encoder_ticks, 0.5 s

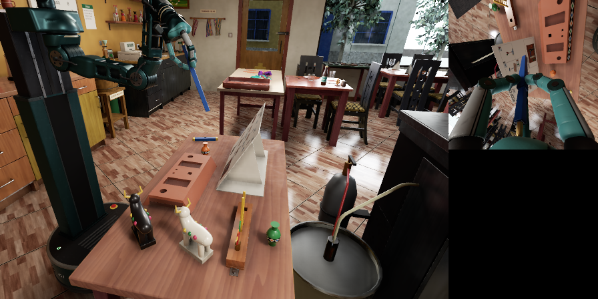R joints -9 74 96 -28 -109 -159, 646 32 449, 42 2 -91, -78 52 -35, 12, tips 0 -14 152, 10 6 152, -14 8 152. Torso joints 585. Base. Camera 1106 -736 558, -35 83 -44, 92 40 3
1946,2894,3135,1726,806,235,12,0,-14,152,10,6,152,-14,8,152,585,0,0,2048

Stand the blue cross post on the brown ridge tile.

2009,2861,3116,1774,798,224,0,-1,1,144,-4,-3,143,2,-7,140,585,0,0,2048
